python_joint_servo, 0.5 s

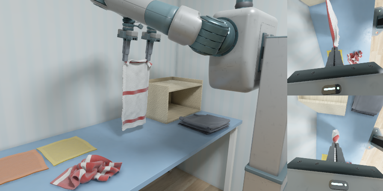R joints 104 24 -86 91 94 -95 -23, 665 -86 515, 16 0 -99, -99 0 -16, 5. L joints 115 25 -105 92 -76 82 -26, 665 109 515, 16 0 -99, -99 0 -16, 2. Torso joints 901. Base. Camera -272 883 563, 69 -69 -22, -70 -71 1
right.servo_j([1.808, 0.416, -1.507, 1.583, 1.634, -1.659, -0.398])
right.gripper.move(0.005)
left.servo_j([2.016, 0.441, -1.827, 1.602, -1.324, 1.434, -0.459])
left.gripper.move(0.002)
torso.move(0.901)
base.move(0.000, 0.000, 0.000)

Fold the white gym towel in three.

right.servo_j([1.762, 0.350, -1.548, 1.371, 1.486, -1.547, -0.549])
right.gripper.move(0.004)
left.servo_j([1.931, 0.375, -1.843, 1.388, -1.446, 1.346, -0.582])
left.gripper.move(0.000)
torso.move(0.903)
